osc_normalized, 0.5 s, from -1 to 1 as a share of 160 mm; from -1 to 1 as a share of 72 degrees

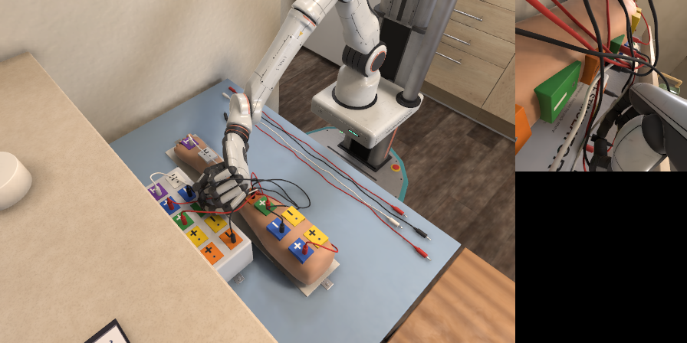R 830 98 141, 96 -7 -26, 8 100 3, 0, tips 24 53 155, 27 77 158, 9 64 89, -14 62 79, -31 60 72. Base. Camera 1013 553 860, -39 -48 -79, -74 67 -3

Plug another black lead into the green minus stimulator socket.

[0.000, 0.002, -0.063, 0.000, 0.000, 0.000, 1.00, 0.008, 0.033, -0.019, 0.009, -0.026, -0.019, 0.000, 0.000, 0.000, 0.000, 0.000, 0.000, 0.000, 0.000, 0.000, 0.000, 0.000, 0.000]
